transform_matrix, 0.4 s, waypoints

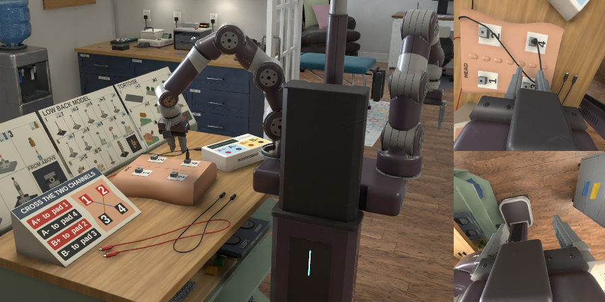R 344 -227 1054, 0 0 -100, 0 -100 0, 94. L 23 543 962, 38 5 -92, 11 -99 -1, 30. Base. Camera -1510 -311 1600, 86 37 -35, 40 -92 0
right matrix: 1.000 0.000 -0.001 0.344 0.000 -1.000 -0.002 -0.227 -0.001 0.002 -1.000 1.054; gripper: 0.094
left matrix: 0.920 0.107 0.377 0.023 0.094 -0.994 0.053 0.543 0.380 -0.014 -0.925 0.962; gripper: 0.030
base: 0.000 0.000 0.000

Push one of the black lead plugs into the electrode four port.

right matrix: 1.000 0.000 -0.001 0.344 0.000 -1.000 0.000 -0.228 -0.001 0.000 -1.000 1.054
left matrix: 0.934 -0.127 0.333 0.028 -0.149 -0.988 0.040 0.556 0.323 -0.087 -0.942 1.022
